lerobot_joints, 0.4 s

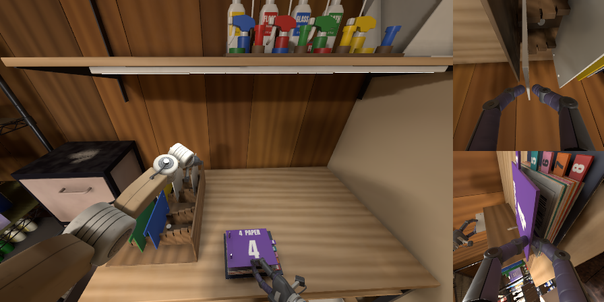R joints -13 31 -50 110 18 -15 -155, 335 -106 890, 77 49 -40, -45 -3 -89, 0, tips 0 -6 145, 0 8 146. L joints 60 -4 -31 44 -5 -58 -55, 704 138 1054, 72 1 -69, -1 100 0, 11, tips 0 14 146, 0 -13 147. Torso joints 611. Base. Head -2 32. Camera 105 -4 1503, 85 -3 -53, -3 -100 0
{"right_j1.pos": -12.9, "right_j2.pos": 30.8, "right_j3.pos": -49.6, "right_j4.pos": 109.8, "right_j5.pos": 18.0, "right_j6.pos": -15.1, "right_j7.pos": -154.5, "right_grip.pos": 0, "right_thumb_x.pos": 0.0, "right_thumb_y.pos": -6.1, "right_thumb_z.pos": 144.8, "right_index_x.pos": 0.0, "right_index_y.pos": 7.6, "right_index_z.pos": 146.4, "left_j1.pos": 60.1, "left_j2.pos": -4.4, "left_j3.pos": -30.7, "left_j4.pos": 44.0, "left_j5.pos": -5.1, "left_j6.pos": -58.0, "left_j7.pos": -54.6, "left_grip.pos": 9, "left_thumb_x.pos": 0.0, "left_thumb_y.pos": 14.0, "left_thumb_z.pos": 145.9, "left_index_x.pos": 0.0, "left_index_y.pos": -13.5, "left_index_z.pos": 146.9, "t1.pos": 611.3, "forward.pos": 0.0, "left.pos": 0.0, "turn_left.pos": 0.0, "pan.pos": -1.9, "tilt.pos": 32.0}

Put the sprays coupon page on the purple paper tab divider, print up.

{"right_j1.pos": -12.7, "right_j2.pos": 30.7, "right_j3.pos": -49.6, "right_j4.pos": 109.9, "right_j5.pos": 17.9, "right_j6.pos": -15.5, "right_j7.pos": -154.4, "right_grip.pos": 0, "right_thumb_x.pos": 0.0, "right_thumb_y.pos": -8.3, "right_thumb_z.pos": 144.9, "right_index_x.pos": 0.0, "right_index_y.pos": 9.9, "right_index_z.pos": 146.7, "left_j1.pos": 62.4, "left_j2.pos": -1.9, "left_j3.pos": -35.7, "left_j4.pos": 43.2, "left_j5.pos": -13.9, "left_j6.pos": -56.6, "left_j7.pos": -43.1, "left_grip.pos": 0, "left_thumb_x.pos": 0.0, "left_thumb_y.pos": 7.1, "left_thumb_z.pos": 146.0, "left_index_x.pos": 0.0, "left_index_y.pos": -5.5, "left_index_z.pos": 146.6, "t1.pos": 611.2, "forward.pos": 0.1, "left.pos": 0.1, "turn_left.pos": 0.0, "pan.pos": -1.8, "tilt.pos": 32.1}
